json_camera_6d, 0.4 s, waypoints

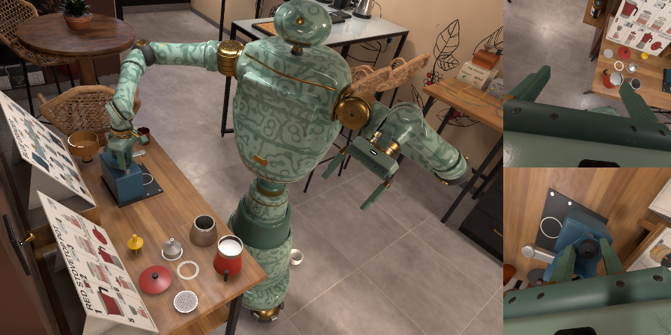R -440 -19 1231, -13 77 63, -23 59 -77, 40. L 224 53 838, -63 77 13, -63 -59 51, 110. Base. Camera 1005, 14 -76 -63
{"right": {"position": [-0.440, -0.019, 1.231], "rotation": [0.965, 0.245, -0.097, -0.228, 0.594, -0.771], "gripper": 0.040}, "left": {"position": [0.224, 0.053, 0.838], "rotation": [-0.466, -0.237, -0.853, -0.626, -0.592, 0.507], "gripper": 0.110}, "base": [0.000, 0.000, 0.000]}

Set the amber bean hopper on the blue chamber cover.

{"right": {"position": [-0.438, -0.046, 1.210], "rotation": [0.985, 0.169, -0.047, -0.142, 0.614, -0.777], "gripper": 0.040}, "left": {"position": [0.224, 0.053, 0.838], "rotation": [-0.466, -0.237, -0.853, -0.626, -0.592, 0.507], "gripper": 0.110}, "base": [0.000, 0.000, 0.000]}
